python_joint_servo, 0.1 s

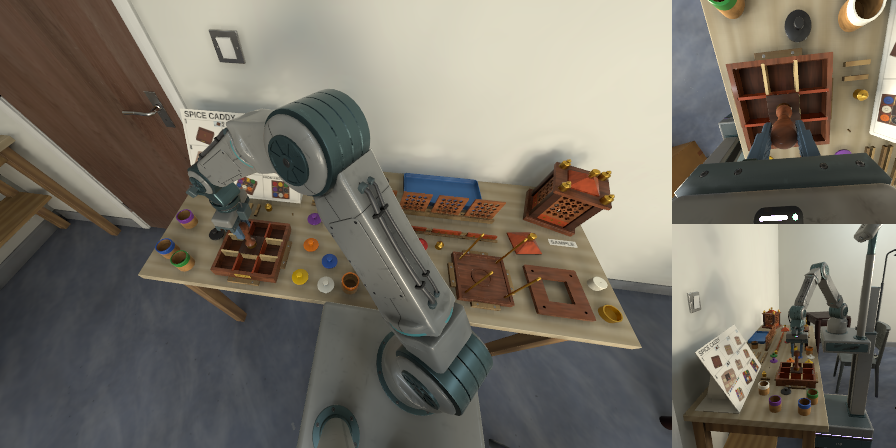R joints -52 40 13 91 -11 50 -21, 331 493 135, 0 0 -100, 100 1 0, 32. Torso joints 558. Base. Head 9 56. Camera -7 162 737, 55 9 -83, 16 -99 0
arm.servo_j([-0.907, 0.701, 0.231, 1.590, -0.191, 0.869, -0.368])
arm.gripper.move(0.032)
torso.move(0.558)
base.move(0.000, 0.000, 0.000)
head.move(0.163, 0.978)

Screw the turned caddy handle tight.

arm.servo_j([-0.991, 0.695, 0.111, 1.586, -0.095, 0.870, 0.049])
arm.gripper.move(0.000)
